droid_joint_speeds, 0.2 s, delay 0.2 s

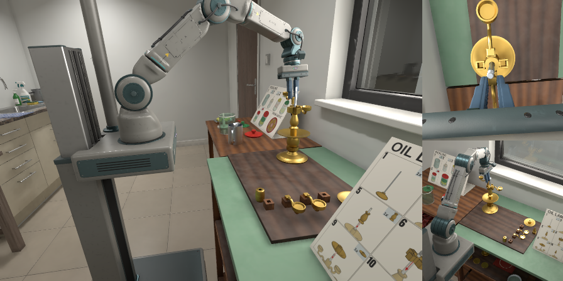R joints -9 44 6 69 -15 71 -70, 672 98 285, 0 -18 -98, -100 1 0, 13. Torso joints 605. Base. Camera 224 -772 422, 10 94 -32, 99 -13 -6

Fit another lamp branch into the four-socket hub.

[0.02, 0.02, 0.01, 0.02, 0.03, -0.05, 0.02, 1.00, 0.000, 0.000, 0.000, 0.00]
